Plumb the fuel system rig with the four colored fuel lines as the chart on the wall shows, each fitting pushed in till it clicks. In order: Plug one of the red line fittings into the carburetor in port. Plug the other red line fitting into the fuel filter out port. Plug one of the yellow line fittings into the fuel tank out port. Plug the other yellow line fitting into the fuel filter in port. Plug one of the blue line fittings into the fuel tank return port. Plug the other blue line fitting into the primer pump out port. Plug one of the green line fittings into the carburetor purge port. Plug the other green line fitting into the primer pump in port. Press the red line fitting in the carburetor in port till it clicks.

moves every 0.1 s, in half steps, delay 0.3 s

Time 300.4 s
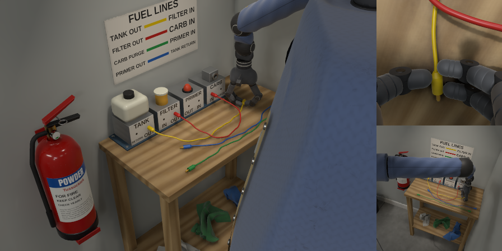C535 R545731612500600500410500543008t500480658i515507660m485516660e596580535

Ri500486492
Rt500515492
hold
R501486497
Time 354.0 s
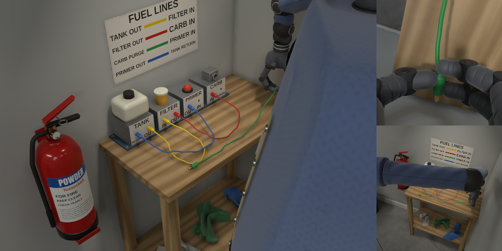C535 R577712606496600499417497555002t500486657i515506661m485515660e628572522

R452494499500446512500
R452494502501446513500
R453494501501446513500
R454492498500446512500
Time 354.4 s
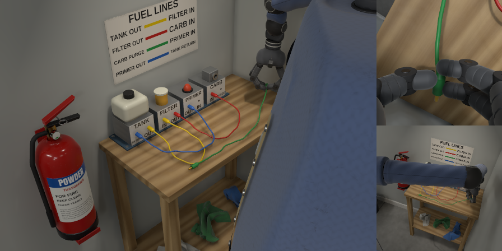C535 R566710608490599498403491523002t500486657i515506661m485515660e623572524

R452490499500446512500
R452492499500446512500
R452494499500444512500
R453496501500444512500
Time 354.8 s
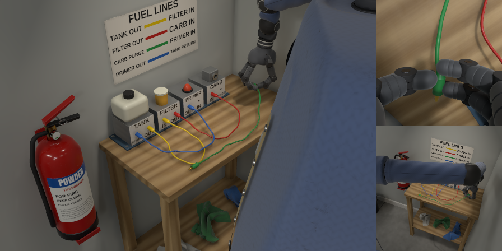C535 R556710609483598493403482483002t500486657i515506661m485515660e618573527

R453498504500446512500
R455508507499454510500
R457516511500466507500e412522529
R460530516500480504500t500515491i500485490m500485492
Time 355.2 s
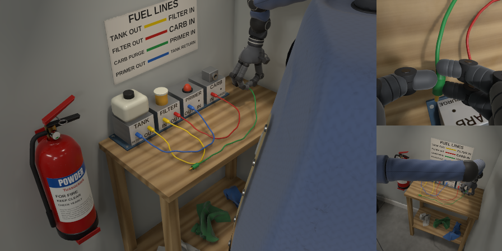C535 R546709609479597486419475447002t500486657i515506661m485515660e609575531

R463538521t500512493i500488492m500487493
R475540516
R486528511t500514492i500487491m500486492
R494512506
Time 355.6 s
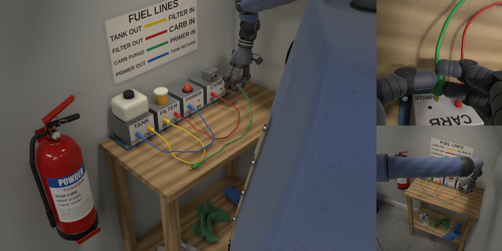C535 R536713612478596480437471428002t500486657i515505661m485515661e594578536

Rt500512493i500488492m500487493
Rt500511494i500489493m500488494
hold
Rt500512493i500488492m500487493
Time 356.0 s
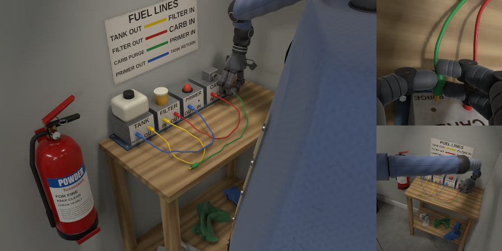C535 R532720615478595480438470427002t500486657i515505661m485515661e585582537

hold
Rt500512494i500489493m500488494
hold
hold
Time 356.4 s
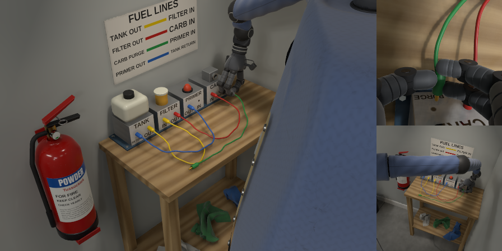C535 R532720615478596480438471427002t500486657i515505661m485515661e585582537

Ri500488492m500487493
Rt500513493i500487492m500486493
Rt500512493i500488492m500487493
Rt500512494
hold
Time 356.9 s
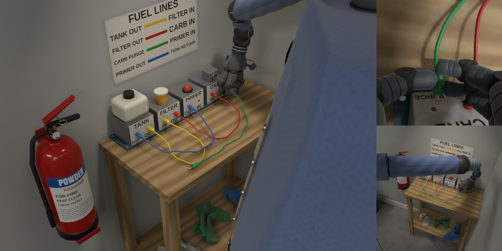C535 R532720615478596480438471427002t500486657i515505661m485515661e585582537

hold
hold
hold
Rt500513493
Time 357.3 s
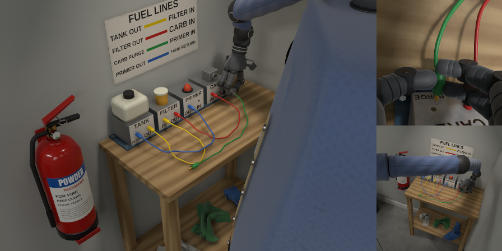C535 R532720616478596480438471427002t500486657i515505661m485515661e585582537

Rt500512494
Rt500513493
Rm500487493
Rt500512493
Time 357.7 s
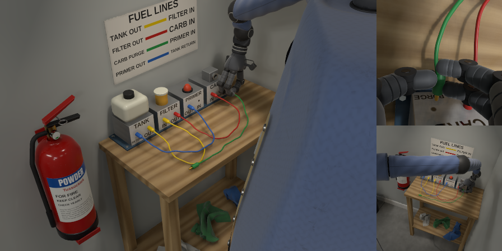C535 R532720615478596480438471427002t500486657i515505661m485515661e585582537

hold
R496494500500502500500t500512494
R491492508503506501500
R488494510503508501500
R491496508
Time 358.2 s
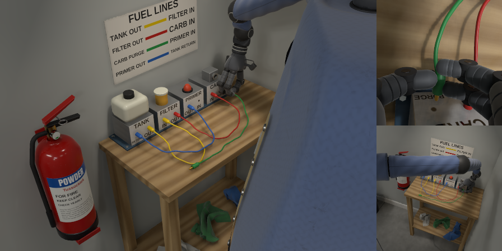C535 R532720616478596480438471427002t500486657i515505661m485515661e585582537

R492496505
R493496504501500502500
R495496503t500513493i500487492
Rt500515492i500485490m500485492
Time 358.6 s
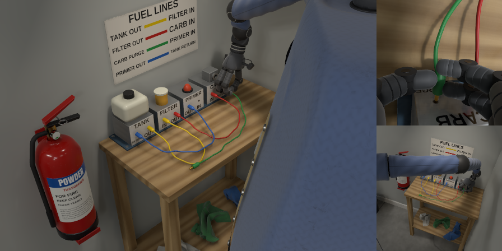C535 R530720618477596482435471430002t500486657i515505661m485515661e584583538

Rt500516490i500484489m500484491
Rm500483491
Rt500516490
R497496499
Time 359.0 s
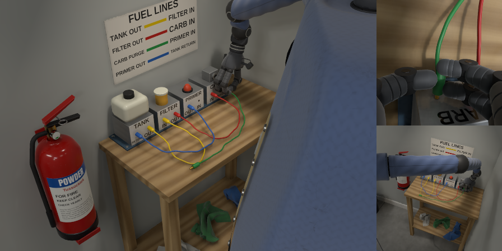C535 R529720619477596482435471430002t500486657i515506662m485515661e582584538

R494494502
R490494506
R489496509
R486494511
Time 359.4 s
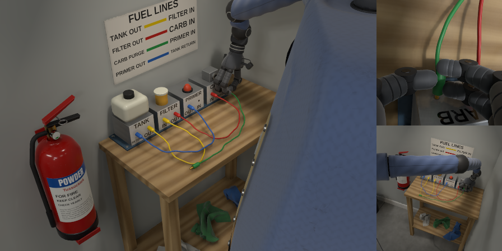C535 R529720619477596482435471430002t500486657i515506662m485515661e582584538

R484494512
R486496511
R486494511
R484492512
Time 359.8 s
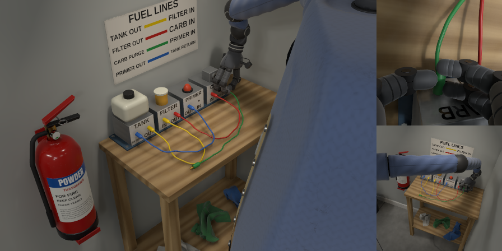C535 R528719621476596482435471430002t500486657i515506662m485515661e579584538

hold
R486494509
R490494504
R494494502
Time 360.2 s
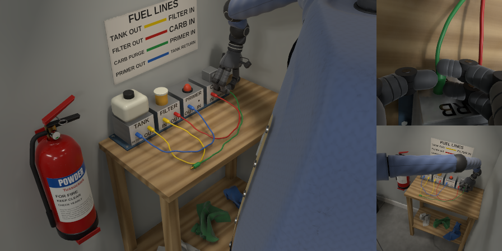C535 R527719621477596482435471430002t500486658i515506662m485515662e578585538

R496496498
R495496496
hold
hold
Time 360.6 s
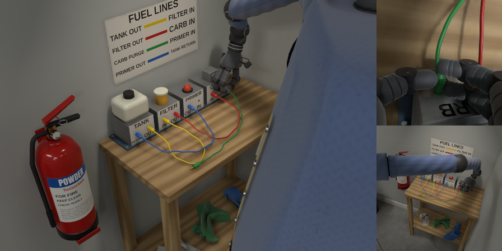C535 R527719621476596483435471429002t500486658i515506662m485515662e579585538

R497496495t500517490i500483489m500483490
R498496494t500513492i500488491m500486492
Rt500503498i500501496m500496496
Rt500492502i500512499m500506499
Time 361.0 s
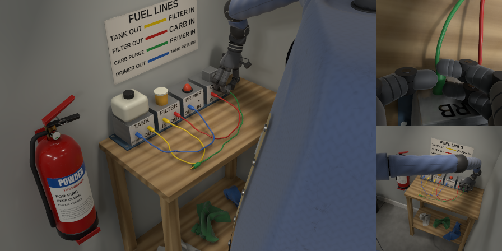C535 R527720621476596483435471430002t500486658i515506662m485514661e580584538

Rt500490502i500516499m500508499
R501494494t500489502i500514498m500509499
Rt500494500i500508499m500508500
R502496496t500499500i500502500
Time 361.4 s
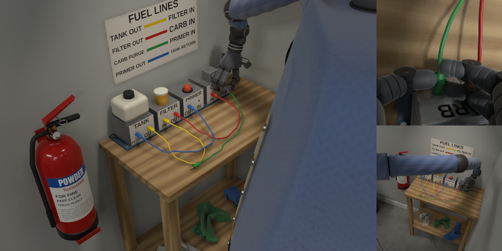C535 R527720621476596482435471430006t500484657i515511661m485515660e580584538

R502494496t500499499i500502500
R508484495t500491500i500510500m500509500
R513472494t500486506i500518511m500516511
R516464492500496500500t500480516i500523518m500522518
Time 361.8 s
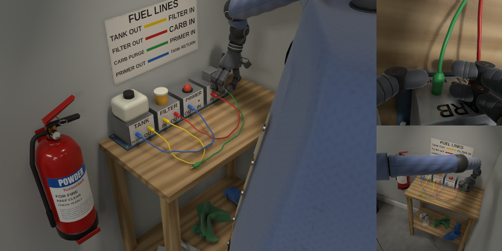C535 R527719620476596482435471430027t500475659i515523660m485525660e580584538

R515460490500492500500t500482517i500518516m500517516
R518452484502484499500t500488511
R515448474502478499500i500503502m500503502
R507454451502472499500t500498501
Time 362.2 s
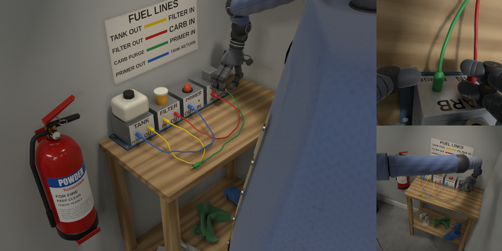C535 R529715620477596482436471429056t500462665i515540670m485540670e584582538

R496466427499466498500t500500499
R486478400501460497500t500499499
R477486382501454497500
R474488372502448499500
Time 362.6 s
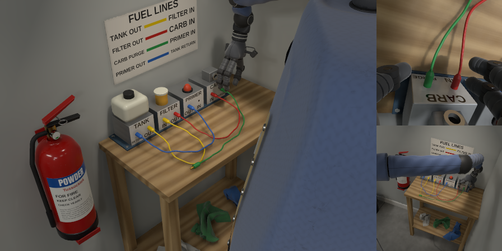C535 R532706615480596481447473420077t500450677i515550678m485549678e592577536

R471488372499448498500
R471490367499448498500
R471490367501446497500
R473490371502448499500
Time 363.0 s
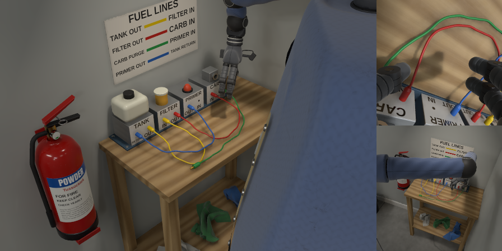C535 R529703596487597479470476408078t500449676i515550678m485550678e604575533

R472488369499448498500
R472490366499448498500
R472490369501448497500
R473490368501448497500
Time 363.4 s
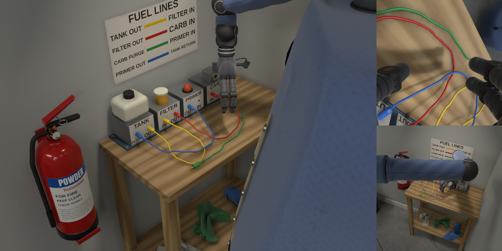C535 R523701566498598479511479403078t500449676i515550678m485550678e610574531

R473490371501448497500
R476490383499454498500
R479492402499462498500
R484494422499470498500
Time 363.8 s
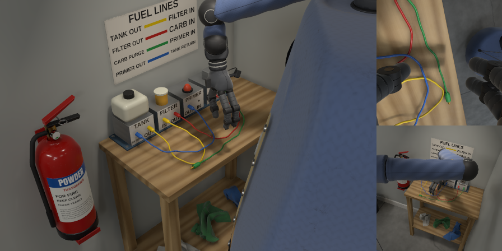C535 R517700539508598482545480413078t500449676i515550678m485550678e608574531

R488494444499478498500
R494496468
R499496487500496500500
hold
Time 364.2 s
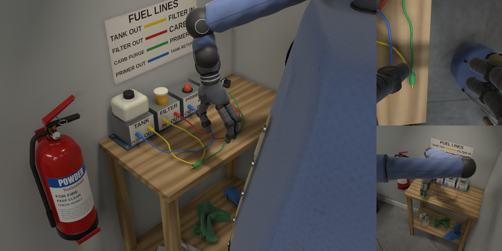C535 R513699518514598486568481430078t500449676i515550678m485550678e602575534

hold
hold
hold
R499520498
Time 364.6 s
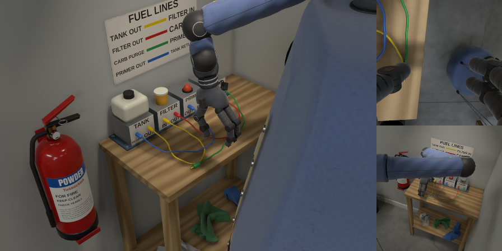C535 R512698515515598487572481433078t500449676i515550678m485550678e600576534

R499544498
R498568501498502501500
R498580501
R500576500
R501562497
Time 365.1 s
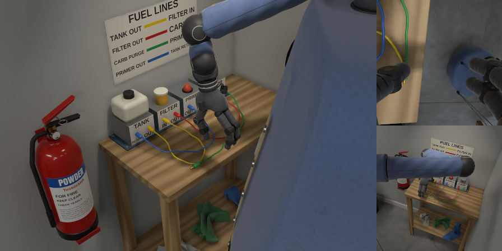C535 R512703515515598487572480433078t500449676i515550678m485550678e598577535

R500540496
R502522496
hold
R502500496
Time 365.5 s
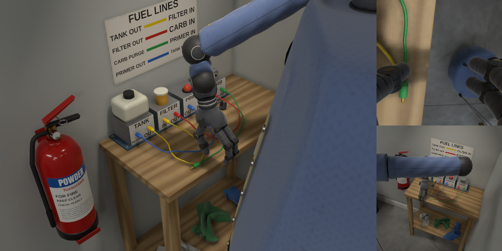C535 R511719516515598486571479433078t500449676i515550678m485550678e592581536

hold
hold
hold
hold
